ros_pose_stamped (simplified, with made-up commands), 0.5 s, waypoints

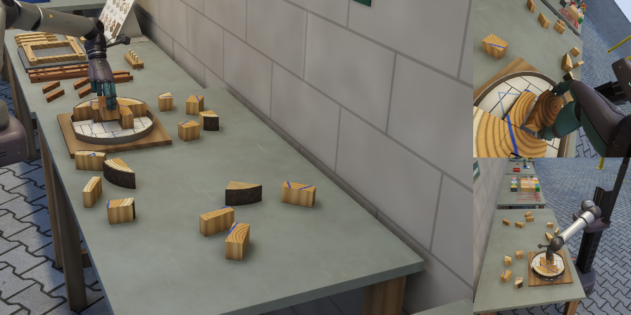R 548 260 117, 1 3 -100, -31 -95 -3, 81, tips 15 -1 125, 23 95 126, 6 95 125, -10 43 56, -22 41 51. Base. Camera -391 -1579 892, 56 70 -44, 78 -62 1
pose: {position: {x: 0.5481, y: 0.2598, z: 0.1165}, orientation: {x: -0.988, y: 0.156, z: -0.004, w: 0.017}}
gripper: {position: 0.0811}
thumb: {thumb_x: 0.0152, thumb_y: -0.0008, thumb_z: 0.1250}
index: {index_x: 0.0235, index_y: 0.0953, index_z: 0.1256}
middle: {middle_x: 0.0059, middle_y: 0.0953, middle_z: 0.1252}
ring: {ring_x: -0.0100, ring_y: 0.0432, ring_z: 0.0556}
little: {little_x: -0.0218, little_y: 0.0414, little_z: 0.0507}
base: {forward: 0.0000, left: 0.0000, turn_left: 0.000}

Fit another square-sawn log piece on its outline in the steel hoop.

pose: {position: {x: 0.5552, y: 0.2586, z: 0.0790}, orientation: {x: -0.985, y: 0.156, z: -0.011, w: 0.065}}
gripper: {position: 0.0666}
thumb: {thumb_x: 0.0152, thumb_y: 0.0052, thumb_z: 0.1250}
index: {index_x: 0.0235, index_y: 0.0924, index_z: 0.1256}
middle: {middle_x: 0.0058, middle_y: 0.0913, middle_z: 0.1252}
ring: {ring_x: -0.0103, ring_y: 0.0427, ring_z: 0.0557}
little: {little_x: -0.0214, little_y: 0.0414, little_z: 0.0507}
base: {forward: 0.0001, left: 0.0006, turn_left: 0.000}
